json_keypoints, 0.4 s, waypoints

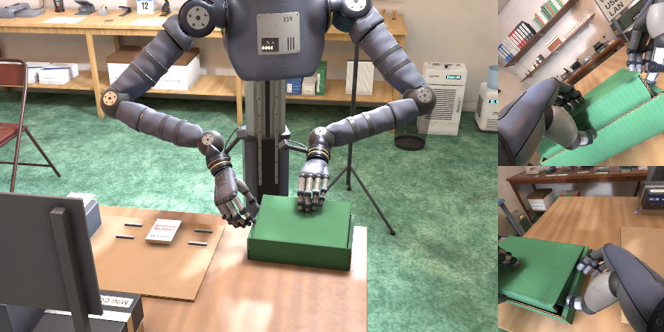R 439 -132 77, 22 61 -76, 92 -38 -4, 48, tips 16 15 125, 21 78 126, 4 78 125, -12 79 121, -28 81 110. L 454 3 88, 50 -20 -84, -78 33 -54, 50, tips 15 -14 124, 21 -79 126, 4 -79 126, -12 -79 122, -28 -81 109. Camera 1660 -313 836, -88 13 -45, 15 99 -2
{"right": {"points": [412.2, -205.4, 168.3, 407.3, -119.3, 78.3, 470.1, -145.1, 75.8], "thumb": [15.9, 15.1, 124.8], "index": [20.9, 77.6, 125.6], "middle": [4.2, 78.3, 125.2], "ring": [-12.1, 78.8, 121.4], "little": [-27.8, 80.8, 109.5]}, "left": {"points": [393.7, 27.0, 189.5, 426.4, 14.3, 69.5, 480.8, -8.4, 107.1], "thumb": [14.8, -14.2, 124.2], "index": [20.9, -79.2, 125.6], "middle": [4.0, -78.9, 125.6], "ring": [-12.3, -79.0, 121.6], "little": [-27.8, -80.8, 108.7]}}

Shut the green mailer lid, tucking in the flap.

{"right": {"points": [412.1, -204.1, 161.9, 406.5, -118.2, 71.4, 470.5, -145.0, 68.6], "thumb": [11.5, 14.2, 124.2], "index": [20.1, 77.9, 125.7], "middle": [4.2, 77.9, 125.7], "little": [-27.4, 80.4, 109.1]}, "left": {"points": [395.5, 27.1, 194.1, 409.3, 21.9, 69.6, 470.5, -3.1, 98.4], "thumb": [16.9, -15.2, 124.2], "index": [20.9, -81.2, 124.6], "middle": [4.0, -81.4, 124.6], "ring": [-12.3, -82.0, 121.6], "little": [-27.8, -83.8, 108.7]}}
